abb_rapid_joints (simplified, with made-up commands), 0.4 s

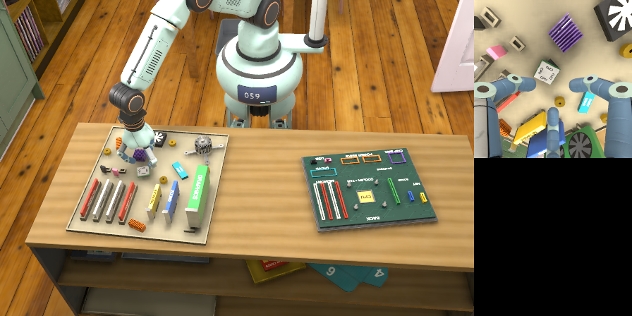R joints 34 47 80 4 50 -141, 493 -331 70, 0 1 -100, -26 97 1, 51, tips 0 -35 138, 28 17 136, -28 17 136. Torso joints 320. Base. Camera 1474 85 1176, -67 -9 -74, -8 100 -4
MoveAbsJ [33.9,47.1,79.9,3.7,50.1,-141.1], v10, fine, tool0;
g_MoveTo 51.1;
Set_thumb [0.0,-34.6,137.6];
Set_index [28.5,16.7,136.3];
Set_middle [-28.5,16.7,136.3];
Set_torso [319.9];
Set_base [0.0,0.0,0.0];

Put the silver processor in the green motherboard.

MoveAbsJ [34.1,48.8,79.2,3.5,48.7,-141.3], v40, fine, tool0;
g_MoveTo 55.5;
Set_thumb [0.0,-35.7,137.1];
Set_index [31.0,18.3,136.8];
Set_middle [-31.0,18.3,136.9];
